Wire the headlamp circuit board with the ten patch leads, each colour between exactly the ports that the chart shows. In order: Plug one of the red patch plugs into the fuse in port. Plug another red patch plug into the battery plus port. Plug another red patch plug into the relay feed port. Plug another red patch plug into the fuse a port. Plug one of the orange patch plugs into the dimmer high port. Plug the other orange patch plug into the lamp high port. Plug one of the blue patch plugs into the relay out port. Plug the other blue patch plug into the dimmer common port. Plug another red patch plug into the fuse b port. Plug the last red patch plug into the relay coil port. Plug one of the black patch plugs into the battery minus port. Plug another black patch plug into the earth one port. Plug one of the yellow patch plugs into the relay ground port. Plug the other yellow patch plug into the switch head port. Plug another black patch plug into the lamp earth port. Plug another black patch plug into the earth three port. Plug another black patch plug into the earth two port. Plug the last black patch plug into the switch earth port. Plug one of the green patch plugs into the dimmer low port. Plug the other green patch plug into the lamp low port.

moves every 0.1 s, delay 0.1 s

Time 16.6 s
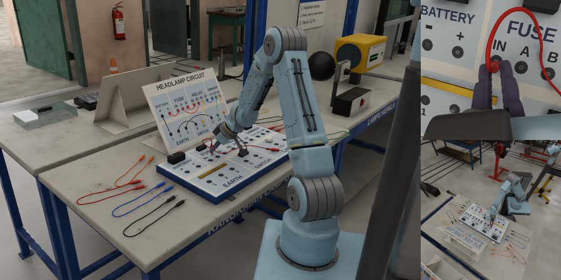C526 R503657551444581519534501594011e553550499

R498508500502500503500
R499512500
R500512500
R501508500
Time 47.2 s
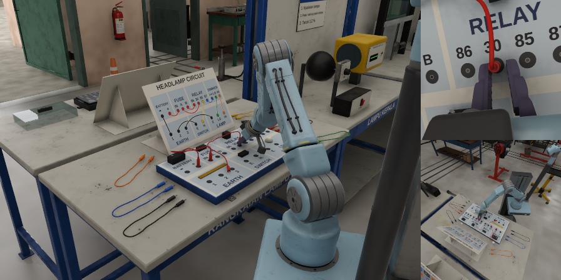C526 R532664582455579542569501572018e547561510

R501498498
R502493495
R504483492
R506472490500502499500
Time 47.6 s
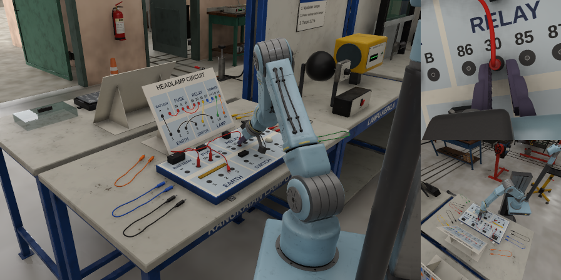C526 R532662581455579542569501572018e547560509

R508461487499506499500
R507455483498511498500
R504462484497512497500
R500470486496512497500
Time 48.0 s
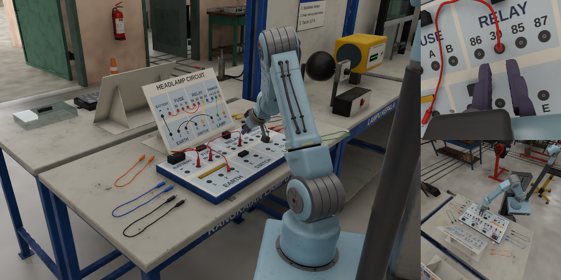C526 R536647575460580545575500566018e548549496

R498478488496512497500
R496482488495511496505
R495486488494510496500
R494488488492510496500
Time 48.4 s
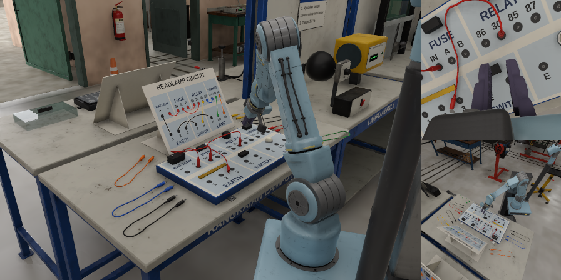C526 R535636569472585546586500551018e544543483

R492490487490510495500
R490491486488511494500
R489494484484512494500
R487496482480512493500
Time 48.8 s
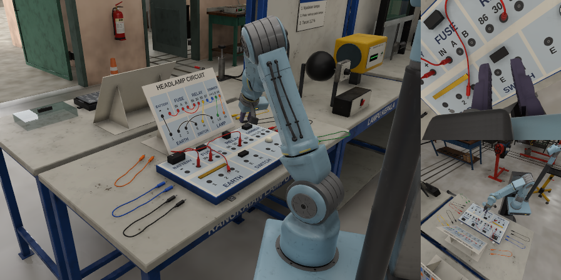C526 R532631563485592536593501537023e534543476

R486501482478511493500
R486504482477509494500
R487507484475508495500
R487509485474507496500
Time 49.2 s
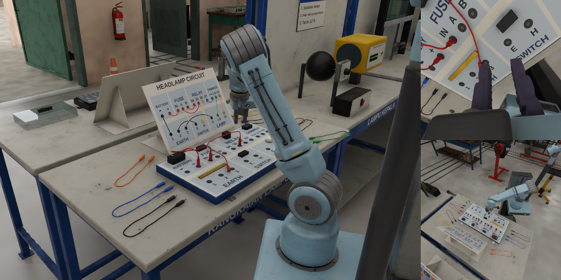C526 R527631555498600508598500520023e522549477

R487512485474505497500
R487514484472504497500
R487517486471504498500
R488520487470503498500
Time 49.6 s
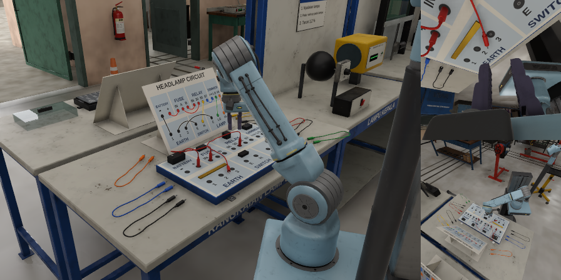C526 R522635548504595469599499511023e518558489

R489524487470502498500
R489528488470502499500
R491532490474502500500e501541538
R494533494480501500500
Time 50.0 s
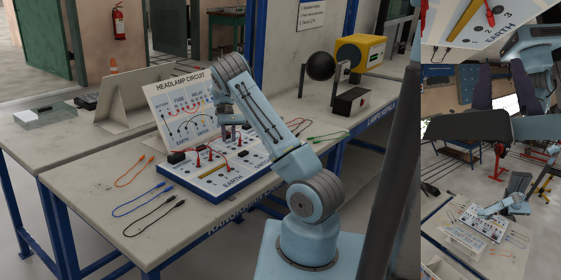C526 R516645543505573432600499507023e518573506

R496530495488501500500
R499523498
R500512499
hold
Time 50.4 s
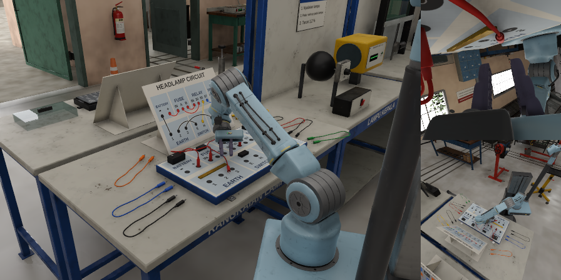C526 R515657541504558419600500505023e517585514

hold
hold
R501503492
R503505484500499500500
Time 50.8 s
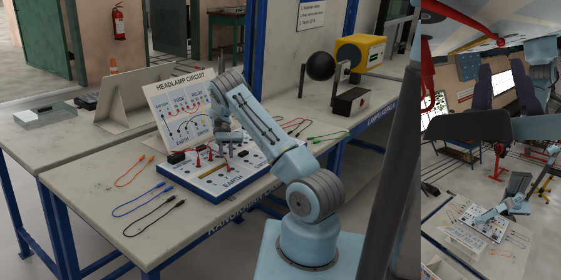C526 R515658541504559419600500505023e517585515

R504507482
R504508484
R503510487
R502511491501499500500
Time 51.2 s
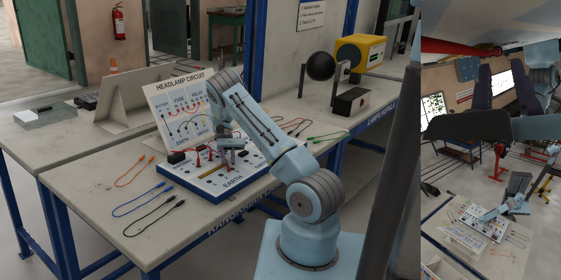C526 R516662533505558419600501506023e514584511

R501510496
R500506499
R500503500
R500501500
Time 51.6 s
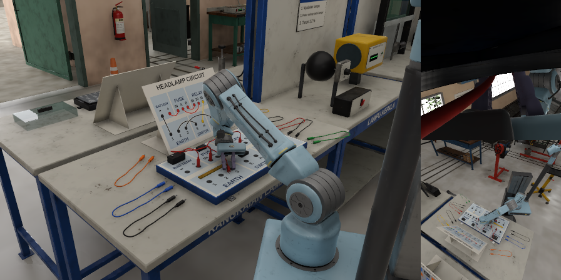C526 R517665532505559419600500507023e512585510

hold
R500501500500500500477
hold
hold
hold
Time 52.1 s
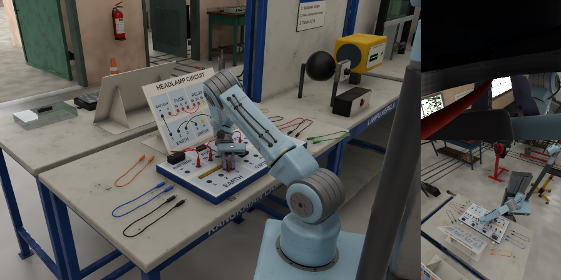C526 R517665532506559419600500507014e512585510

hold
hold
hold
hold
R505494495502499500500e497493493
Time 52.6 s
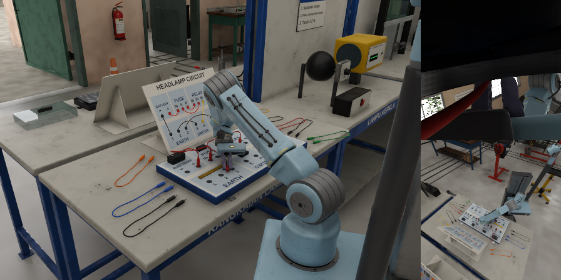C526 R517665532506559419600500507010e511585510

R511488491505497500500e496483485
R514484493512493501500e495473475
R514484498519488503500e493468466
R511486502524485504500
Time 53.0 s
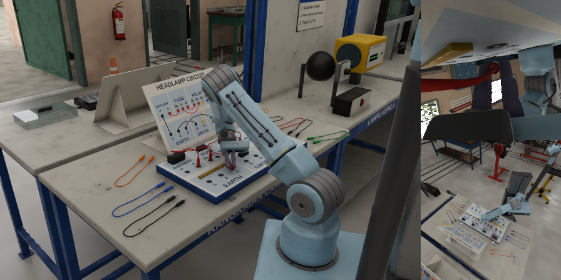C526 R521661529509566425599500512010e510578504

R508488506525485505500
R504489510524485507500
R502490512524485508500
R499492514523485510500
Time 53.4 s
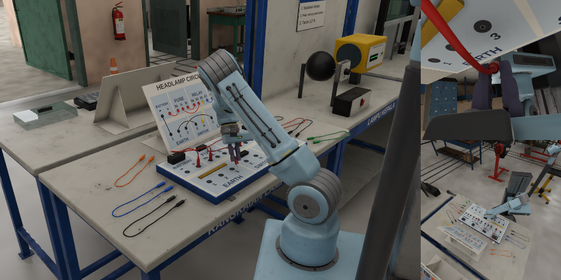C526 R524656531515586452595501531010e509564488

R497493515522485511500
R496493516522486512500
R494494517521486513500
R492496518520485515500
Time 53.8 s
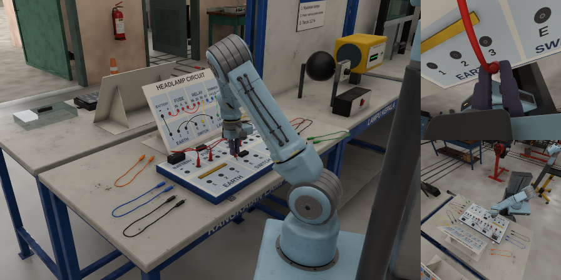C526 R524653537505599491584501555010e516553478

R490498519519485516500
R490499518516487515500
R490500516513489514500
R490500514511490513500e527496514
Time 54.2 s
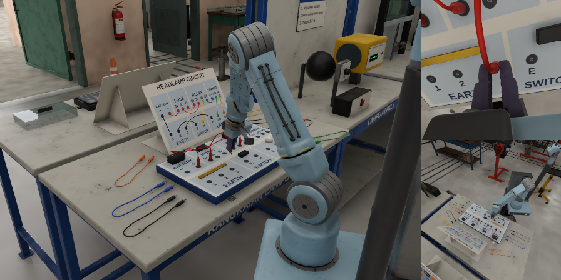C526 R519652545482597517569500572010e529546479

R490501512509492512500e523499515
R489503512507493511500
R490504512507493510500
R490505512506493509500
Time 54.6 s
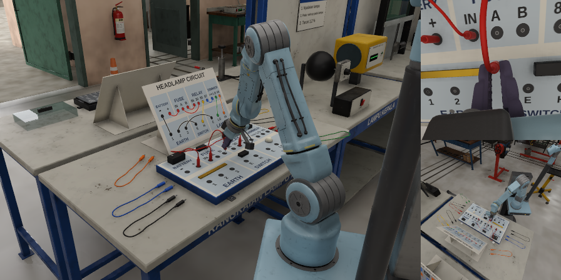C526 R515653551463589526559501580010e540545486

R489506512505494508500
R489507512503497505500
R490508510501499502500
R493505505
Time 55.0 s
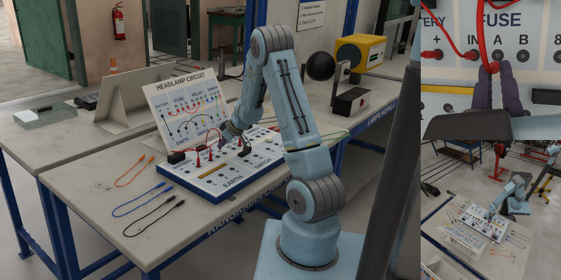C526 R511655556452583530553500585010e543549493

hold
hold
hold
R500503500
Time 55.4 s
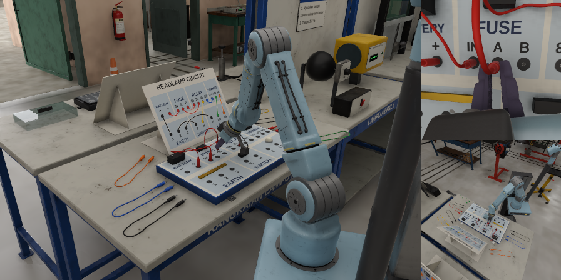C526 R509656558451582530552500585010e542550495

R501506500
R501510500
R500511500
R500511500
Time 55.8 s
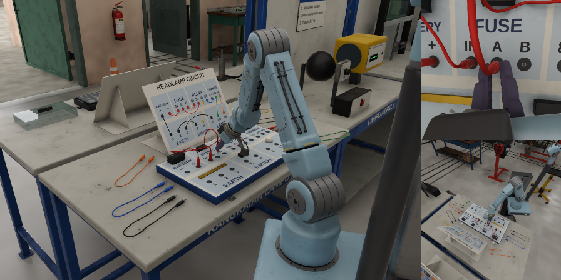C526 R509659558451582529552501585010e541551496

R500509500
hold
R500503500
hold
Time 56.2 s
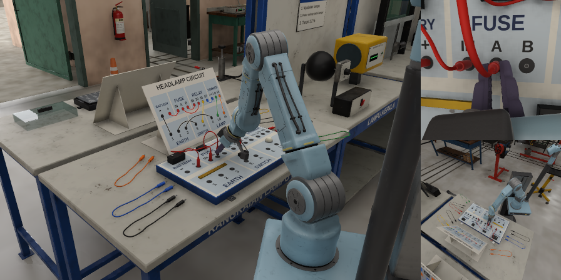C526 R509662558451582530552500585010e541553498

hold
hold
R500504500
R500508500
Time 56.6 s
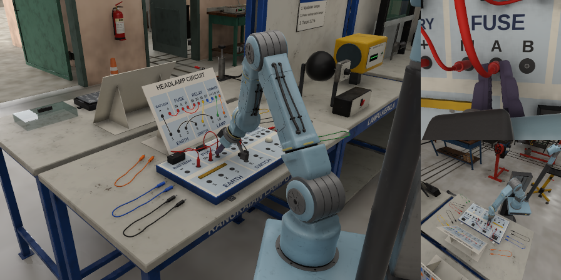C526 R509662558451582530552500585010e541553499

R500510500
R500511500
R500511500
R500507500
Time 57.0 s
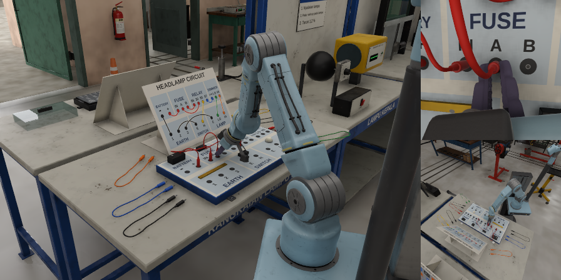C526 R509664558451582530552500585010e540554500

R500504500
R500501500
hold
hold
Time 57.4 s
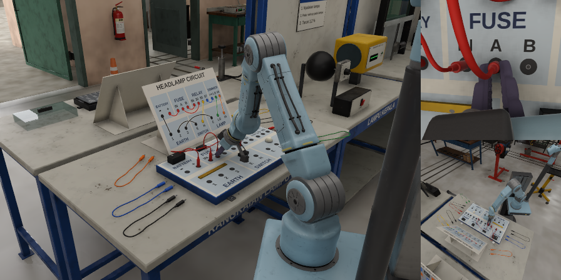C526 R509664558451582530552500585010e540554500

R500501500500500500510
R500501500500500500507
hold
hold
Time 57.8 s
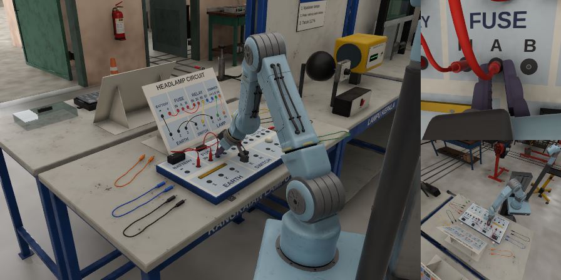C526 R509664558451582530552500585014e540555500

hold
R501497499
R502494497
R504486495
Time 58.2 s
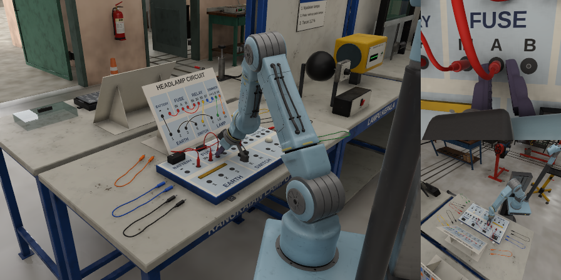C526 R509664557451582530552500585017e540554500

R505479494499500499500
R504475495498500497500
R501475496496499495500
R499479496495498492500
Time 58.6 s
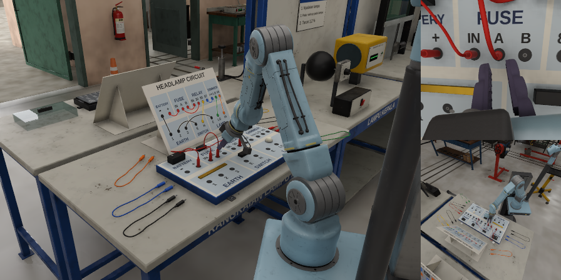C526 R511654555453584528552501585017e543549493

R498482496495498490500
R495483496494498490500
R494483496493498489506
R492484496492497487500
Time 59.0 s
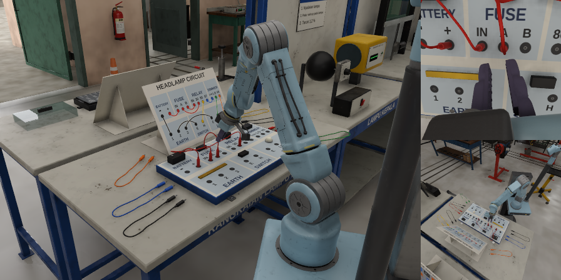C526 R510646553465592519550501587017e538546485

R489483495491496484500
R485483496491494482500
R482483496490493480500
R478485496490491479500
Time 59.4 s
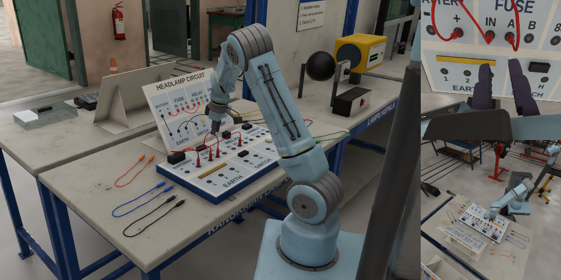C526 R505638551488599505544500590023e527548480

R475487496491489478500
R472489497491486477500
R469490499492484477500
R466494500494482477500
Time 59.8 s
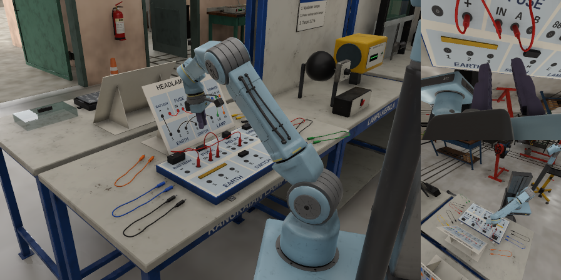C526 R494632550523597494528499596023e513557482

R465496500495479478500
R464500502497477480500
R464503503499476482500
R463506504500474483500
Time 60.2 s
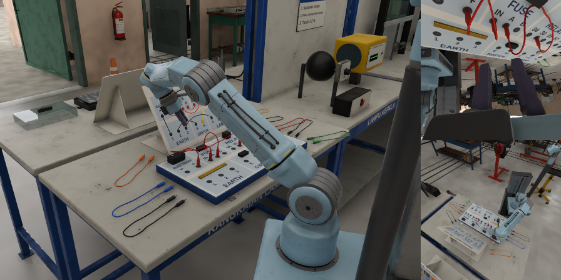C526 R479629551553585502498499600023e499572484

R462508505501473485500
R464511505503472488500
R465514505504471490500
R465517505504470492500
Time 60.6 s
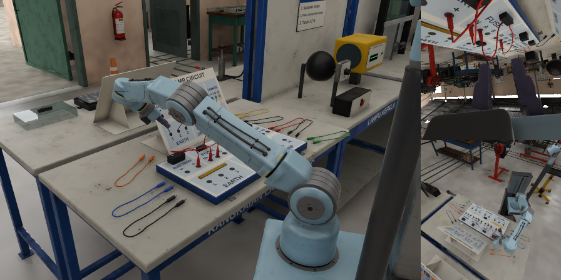C526 R463632553564571530459499591023e488586482

R465520506504470493500
R467524506504470495500
R468528505503471497500
R471531504503470498500
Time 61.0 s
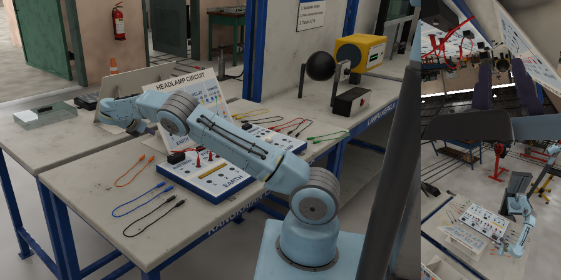C526 R448641556551562559424500565023e482590475

R474535503502471499500
R479540502501476500500
R484542501500482500500
R491538500500489500500
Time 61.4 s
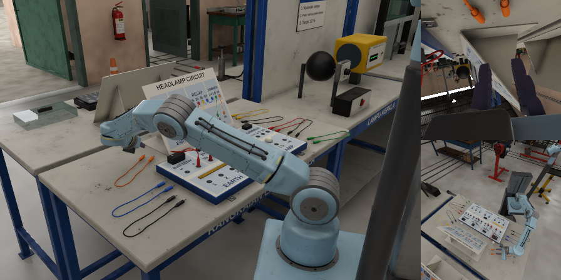C526 R437656557526559577405500532023e480591471

R497529500
R500516500
hold
hold
